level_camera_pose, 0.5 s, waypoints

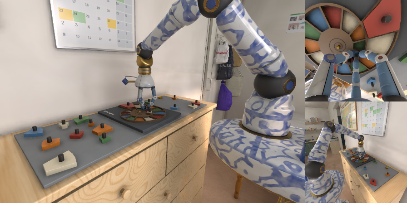R -34 215 708, 0 100 -1, 45 0 89, 18, tips 0 -17 146, 15 9 146, -15 9 146. Base. Camera 266, 0 27 96, 100 -2 0
R492554427500600499545500589018t500500500i500500500m500500500 B500500500

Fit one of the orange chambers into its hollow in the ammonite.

R496547433500600499538500592023t500497500i503501500m498501500
